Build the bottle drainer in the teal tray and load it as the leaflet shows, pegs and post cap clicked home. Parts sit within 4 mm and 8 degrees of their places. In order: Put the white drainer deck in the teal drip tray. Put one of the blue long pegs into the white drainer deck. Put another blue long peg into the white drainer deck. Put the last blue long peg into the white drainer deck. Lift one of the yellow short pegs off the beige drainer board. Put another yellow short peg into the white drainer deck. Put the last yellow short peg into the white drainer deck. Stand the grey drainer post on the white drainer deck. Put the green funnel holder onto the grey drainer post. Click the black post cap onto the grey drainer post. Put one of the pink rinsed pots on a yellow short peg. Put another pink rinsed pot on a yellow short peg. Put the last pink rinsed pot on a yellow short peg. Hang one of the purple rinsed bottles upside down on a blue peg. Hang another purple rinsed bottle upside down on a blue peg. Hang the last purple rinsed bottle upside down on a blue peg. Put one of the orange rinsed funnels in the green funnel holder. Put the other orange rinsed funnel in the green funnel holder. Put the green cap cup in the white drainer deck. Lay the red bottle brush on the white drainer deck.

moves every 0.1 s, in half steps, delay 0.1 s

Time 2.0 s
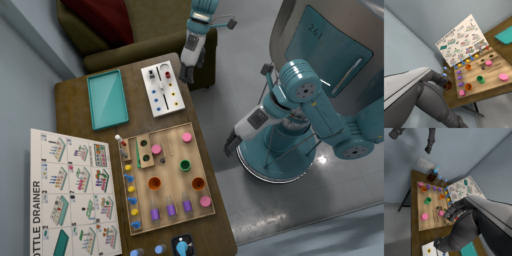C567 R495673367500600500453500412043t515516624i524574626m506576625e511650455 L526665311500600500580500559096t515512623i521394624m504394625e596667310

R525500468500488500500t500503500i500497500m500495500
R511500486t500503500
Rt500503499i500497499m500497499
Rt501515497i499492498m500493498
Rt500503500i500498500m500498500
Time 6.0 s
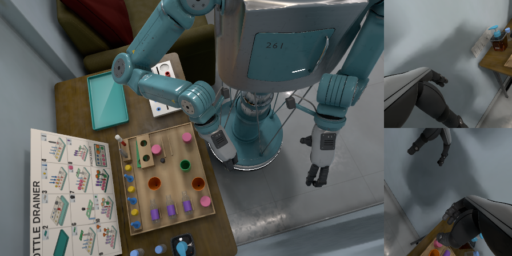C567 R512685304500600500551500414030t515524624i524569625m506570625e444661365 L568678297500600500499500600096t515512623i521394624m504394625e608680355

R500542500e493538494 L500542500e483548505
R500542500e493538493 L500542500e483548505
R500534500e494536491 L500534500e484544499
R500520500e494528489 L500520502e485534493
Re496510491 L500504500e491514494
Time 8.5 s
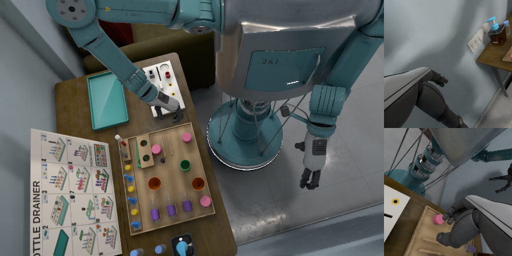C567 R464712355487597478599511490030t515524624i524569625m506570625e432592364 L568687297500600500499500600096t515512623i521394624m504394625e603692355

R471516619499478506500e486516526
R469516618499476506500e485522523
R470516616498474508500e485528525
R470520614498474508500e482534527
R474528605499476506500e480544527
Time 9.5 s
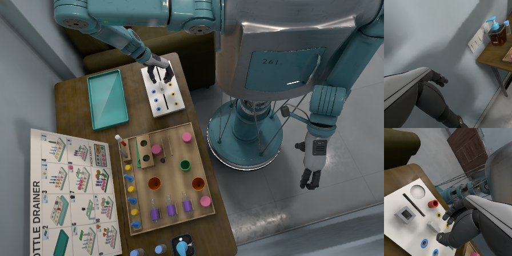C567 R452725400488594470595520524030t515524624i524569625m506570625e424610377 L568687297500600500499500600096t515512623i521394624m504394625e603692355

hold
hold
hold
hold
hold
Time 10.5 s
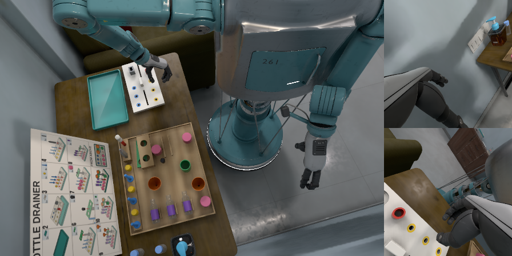C567 R449723400484597481594520526030t515524624i524569625m506570625e425606374 L568687297500600500499500600096t515512623i521394624m504394625e603692355

R475510503523498507500
R481514502517498506500
R492510500509500504500
hold
R500500500
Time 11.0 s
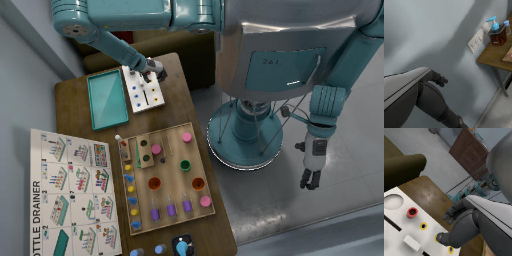C567 R445725401480598494593521529030t515524624i524569625m506570625e425607369 L568687297500600500499500600096t515512623i521394624m504394625e603692355

hold
R496498501
R481494504
R461492510
R446492515500498500500
R439494516
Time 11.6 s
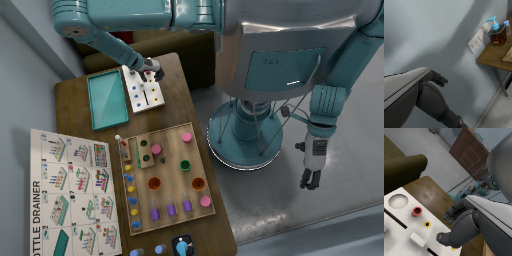C567 R439724403480598494593521529030t515524624i524569625m506570625e426607367 L568687297500600500499500600096t515512623i521394624m504394625e603692355

R449502512
R465512509
R483510505
R496504501
hold
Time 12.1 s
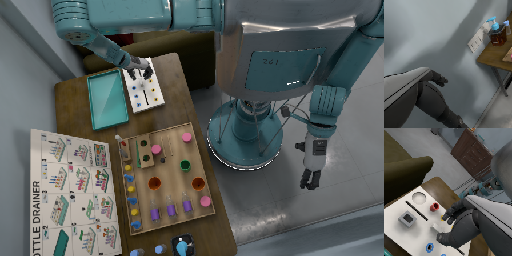C567 R430725405480598494593521530030t515524624i524569625m506570625e425609368 L568687297500600500499500600096t515512623i521394624m504394625e603692355

hold
hold
R500518498
R500534498500498500500
R500538500
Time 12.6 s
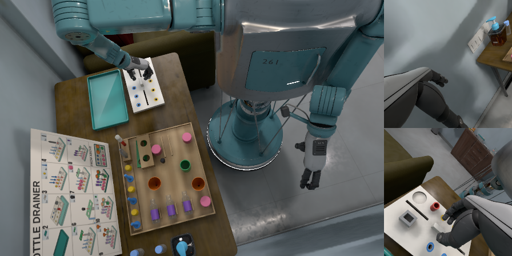C567 R430728405480598493593521530030t515524624i524569625m506570625e424612369 L569687297500600500499500600096t515512623i521394624m504394625e603692355

R498530500
R500518500
hold
hold
hold
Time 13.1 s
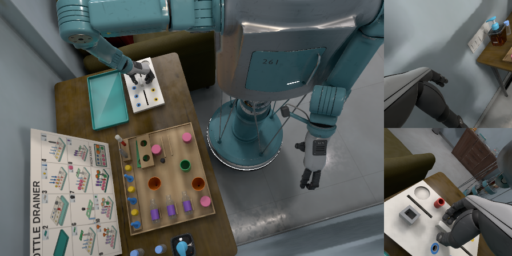C567 R430733405480598493593521531030t515524624i524569625m506570625e423615371 L568687297500600500499500600096t515512623i521394624m504394625e603692355

Rt500506500i500496500m500495500
hold
Rt500506500i500496500m500495500
Rt500505500i500496500m500495500
Rt500504500i500496500m500495500
Rt500505500i500496500m500495500
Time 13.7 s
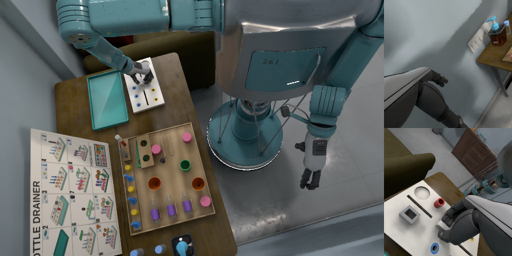C567 R430733405480598493593521531016t515532625i524563625m506562625e424615371 L568687297500600500499500600096t515512623i521394624m504394625e603692355

Rt500500499i500495500m500495500
Rt500499500i500495500m500495500
Ri500495500m501500500
Ri500495500
hold
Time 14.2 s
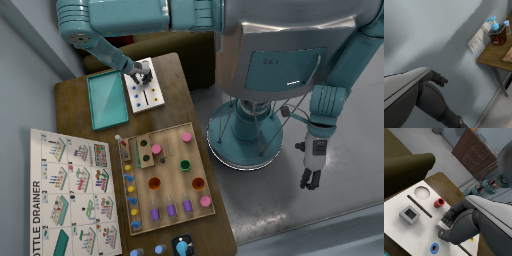C567 R430733405480598493593521531012t515531625i524557626m507558625e424615371 L568687297500600500499500600096t515512623i521394624m504394625e603692355

Rt501510497i499497498m499494498
Rt502519494i498493497m499490496
Rt502526490i497490495m499488494
R498492500t502523491m499490495
R498476500i498489496
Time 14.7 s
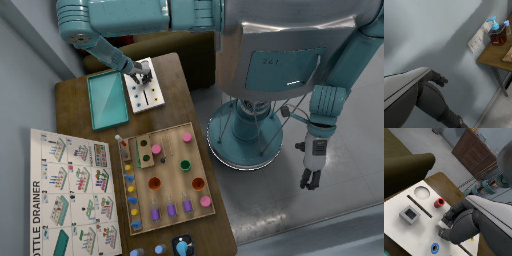C567 R430733405480598493593521531007t515534624i523556625m506556624e424615371 L568687297500600500499500600096t515512623i521394624m504394625e603692355

R483462492
R457452481500502500500t502521492i498488495m500489495
R431452469500504500500e512480462
R412462461500504500500
R403476455500504500500
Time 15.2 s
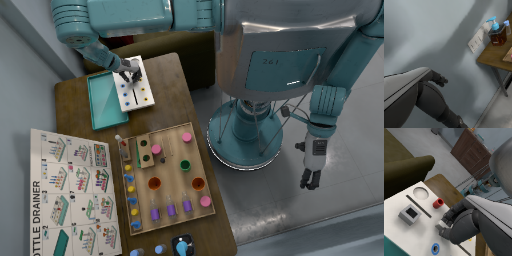C567 R416722399480598494594521529007t515535624i524556625m508557625e426609363 L568687297500600500499500600096t515512623i521394624m504394625e603692355

R397484454500504500500
R405498458500504502500
R418512463500504502500
R440522473
R466530487
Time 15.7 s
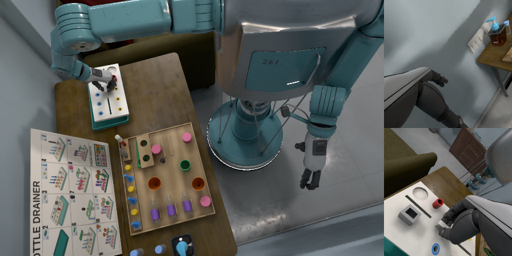C567 R394723389480598495595520526007t515535624i524556625m508556625e424618367 L568687297500600500499500600096t515512623i521394624m504394625e603692355

R487526495500500502500
hold
hold
Rm498488494
R500500500
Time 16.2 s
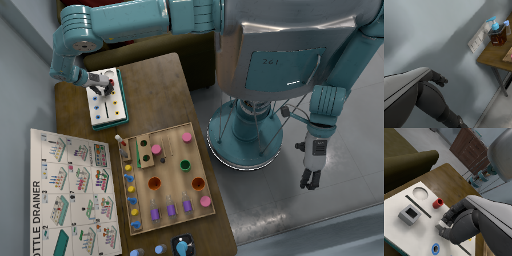C567 R392726388480598495594521526007t515535624i524556625m507557625e423621370 L568687297500600500499500600096t515512623i521394624m504394625e603692355

hold
hold
R500500498501502496500
R498502498500502490500e494516529
R498504500500502488500
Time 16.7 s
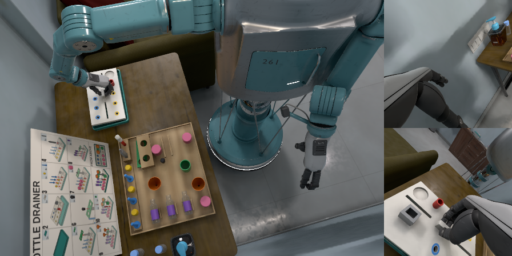C567 R392727388483598495595518525007t515535624i524556625m507556625e423623373 L568687297500600500499500600096t515512623i521394624m504394625e603692355

R496504499500502488500
R496502499500500488500
R498502500500500488500
R498508502t502520493i497489496m498487493
R498514502500502498500
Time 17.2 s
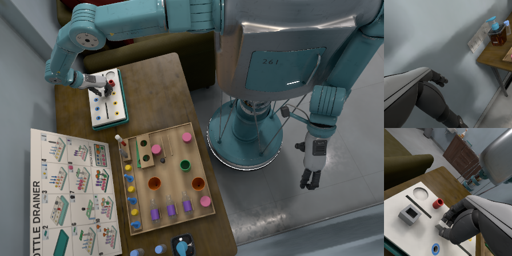C567 R392728388493600496597508524007t515535624i524556625m507556625e423631382 L568687297500600500499500600096t515512623i521394624m504394625e603692355

R500516500
R500512498
R500508498
hold
hold
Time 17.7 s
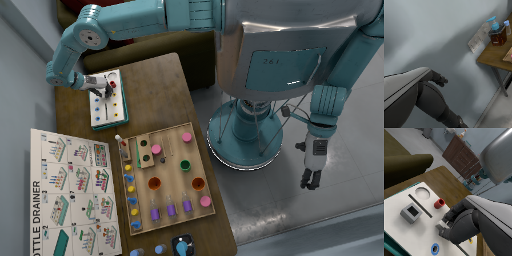C567 R391730388493600496597507524006t515534624i523556625m505555625e423634384 L569687297500600500499500600096t515512623i521394624m504394625e603692355

R500500500
R500492500
R500486498
R500482498
R502488500
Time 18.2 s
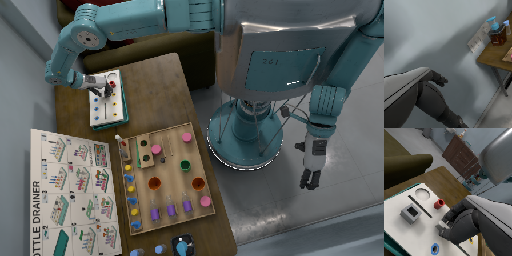C567 R391728388493600496597508524007t515534624i523556625m505555625e422630381 L568687297500600500499500600096t515512623i521394624m504394625e603692355

R500494502
hold
hold
hold
R500500498502496500500
R500502498504492501500
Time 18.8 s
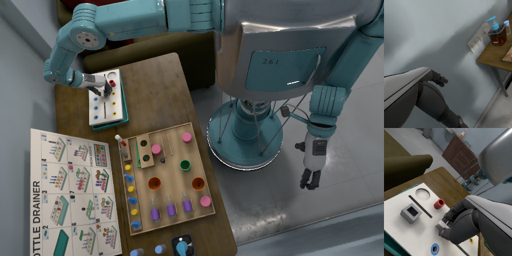C567 R391727388493600496597508524007t515534624i523556625m505555625e422630381 L568687297500600500499500600096t515512623i521394624m504394625e603692355

R500502498506490501500t501520493i499488495m500489494
R500504500505492503500
R500506500504494503500
R500508500
R500510500t501521492i497490496
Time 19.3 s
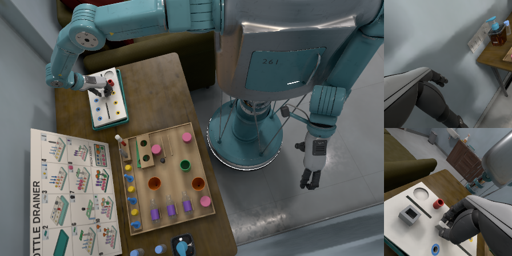C567 R391728388492600499595508531007t515534624i524555625m505555625e422630381 L568687297500600500499500600096t515512623i521394624m504394625e603692355

R500510502
R500512500
R500498500
hold
hold
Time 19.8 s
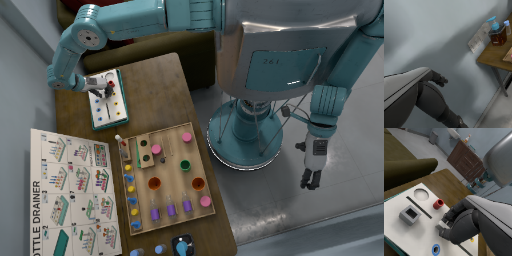C567 R391729388492600499595508531007t514534624i523556625m505555625e423631382 L568687297500600500499500600096t515512623i521394624m504394625e603692355

hold
hold
hold
R500498500500502500500
R500496500500506500500
R500496498500508500500
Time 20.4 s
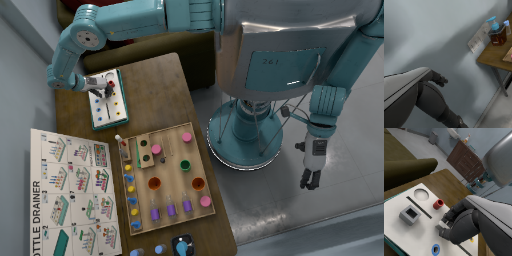C567 R391730388492600499595508530007t514534624i523556625m505555625e423631382 L568687297500600500499500600096t515512623i521394624m504394625e603692355

R500502498500506500500
R502508500
R500510500
R500506500
hold
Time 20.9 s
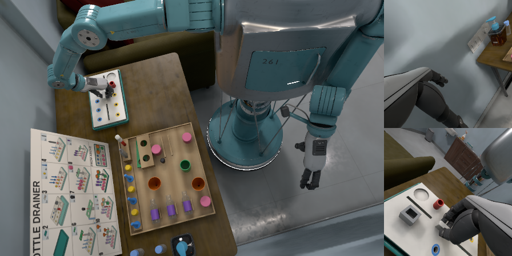C567 R392731388492600500596508527007t514534624i523556625m505555625e423633384 L568687297500600500499500600096t515512623i521394624m504394625e603692355

hold
R500500500t501514495i499492497m500492496
Rt500504499i500498499m500497499
Rt500499500i500501500m500501500
Rt500499500i500502500m500502500
Rt500499500i499502500m500502500
Rt500498500i500502500m500502500
Rt500495500i500506500m500506500
Ri500506500
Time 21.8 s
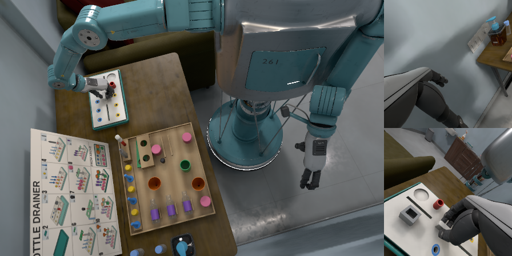C567 R392731388492600500596508527013t514531624i523559625m505559625e423633384 L568687297500600500499500600096t515512623i521394624m504394625e603692355

Rt501498500i500505500m501505500
Rt501501500
hold
hold
R500474500500502500500t500499500i500501500m500502500
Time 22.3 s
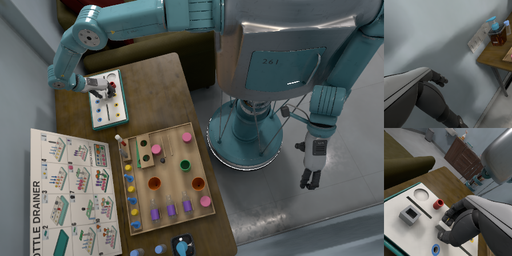C567 R392731388492600500596508527021t515529624i524565625m506564625e423633384 L568687297500600500499500600096t515512623i521394624m504394625e603692355

R500446498500506500500
R502418482500516500500i500501500e502430429 Le500500500
R500406461500530500500
R498420430498542500500
R499446406498550500500
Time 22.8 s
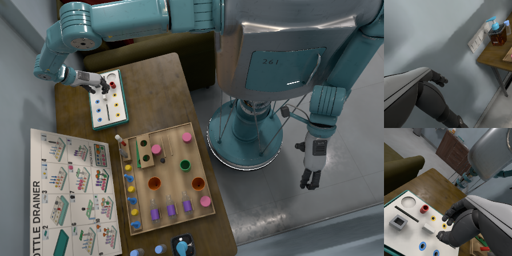C567 R392712379491600501599509506023t515528624i524566625m506566625e424617368 L569687297500600500499500600096t515512623i521394624m504394625e603692355

R499474385498548500500
R500492373498544500500e506500479
R502498372498542500500e505508475
R506500373498542502500e504504478
R512500372498542502500e506498483
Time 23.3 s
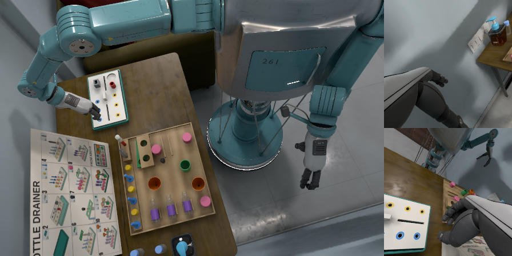C567 R392708347492600503593509466023t515528624i524566625m506566625e425616362 L568687297500600500499500600096t515512623i521394624m504394625e603692355

R520500373496544501500e509492477
R525500387496550501500e513482468
R531502400496556501500e514470474
R528500422498562502500e511462484
R527498440496566501500e510458492
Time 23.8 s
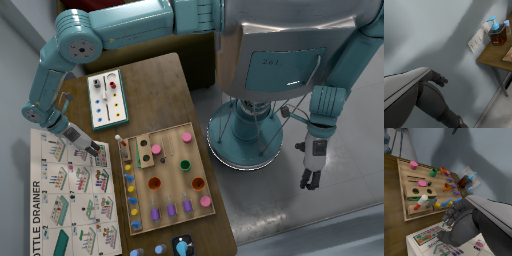C567 R399708318493600505567509426023t515528624i524566625m506566625e429610355 L568687297500600500499500600096t515512623i521394624m504394625e603692355

R525500450496568501500
R525500450496570501500
R528500453496570501500
R530500455496568501500
R529500457496568501500
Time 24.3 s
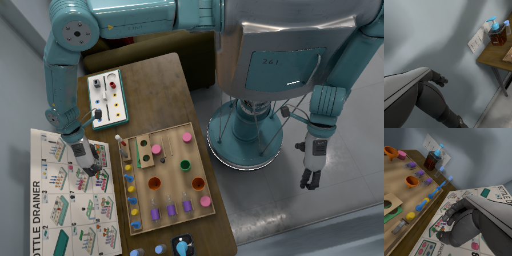C567 R407708305496600505508506401023t515528624i524566625m506566625e430601357 L568687297500600500499500600096t515512623i521394624m504394625e603692355

R529502459498566502500
R532502462500564500500e461568588
R535502460500564500500e468598565
R534500456497568504500e480624545
R531498459497570505500e496660530
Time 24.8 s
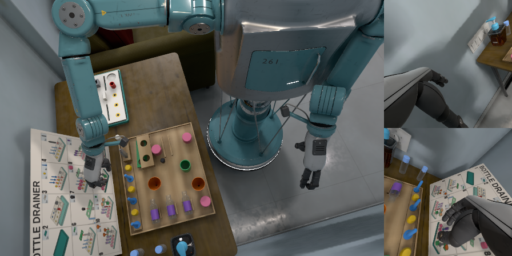C567 R416708294499600505449504414023t515528624i524566625m506566625e423620374 L568687297500600500499500600096t515512623i521394624m504394625e603692355

R530500465497570504500
R528502473498570502500
R528506475498570502500
R525506479500570502500e548582434
R520508482500570502500e548560428
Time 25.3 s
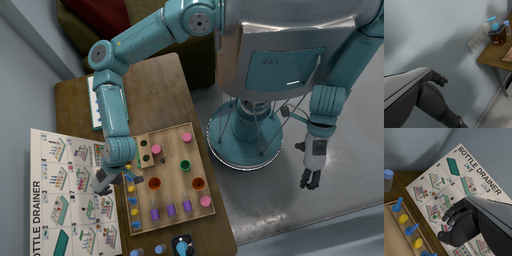C567 R424708286501600502408502462023t515528624i524566625m506566625e432656366 L568687297500600500499500600096t515512623i521394624m504394625e603692355

R520508482500568502500e552550427
R528520475500566502500e563548421
R536532465500562502500e574540417
R530534472500550502500
R517528487500536502500
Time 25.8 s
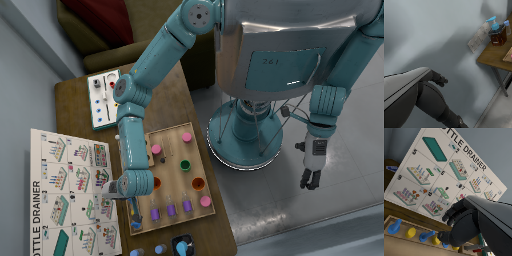C567 R431714278501600501402501519023t515528624i524566625m506566625e448667346 L569687297500600500499500600096t515512623i521394624m504394625e603692355

R504518499500520502500
hold
hold
R502522500498500500500
R502546500
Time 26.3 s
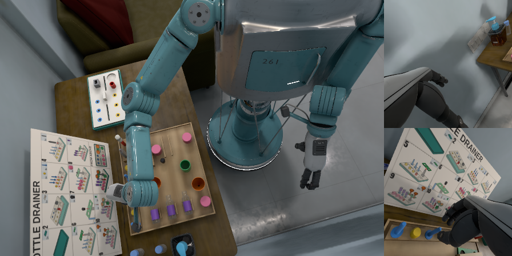C567 R432718278500600500404500528023t515528624i524566625m506566625e451669344 L568687297500600500499500600096t515512623i521394624m504394625e603692355

R502560500
R500564500
R500558500
R500544500500500502500
R502524500
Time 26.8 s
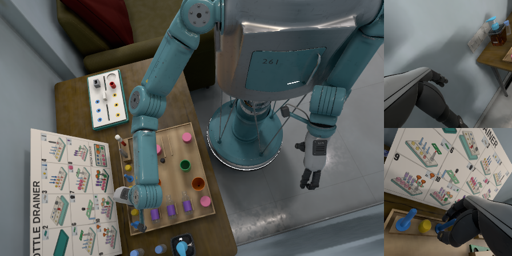C567 R432733278500600500404500528023t515528624i524566625m506566625e456673344 L568687297500600500499500600096t515512623i521394624m504394625e603692355

hold
hold
hold
Rt500505500i500495500m500496500
hold
Ri500495500m500496500
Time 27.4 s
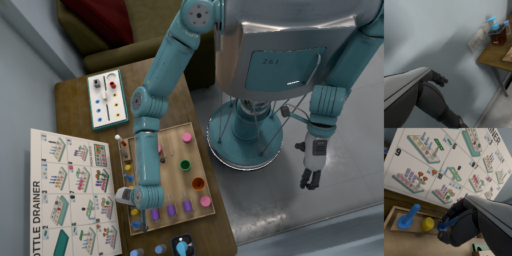C567 R432734278500600500404500528017t515531624i524562625m506564625e456673344 L568687297500600500499500600096t515512623i521394624m504394625e603692355

Rt500504500i500495500m500496500
Rt500503500i500495500m500496500
Rt500504500i500495500m500496500
Rt500504500i500494500m500495500
Rt500504500i500500499m500495500
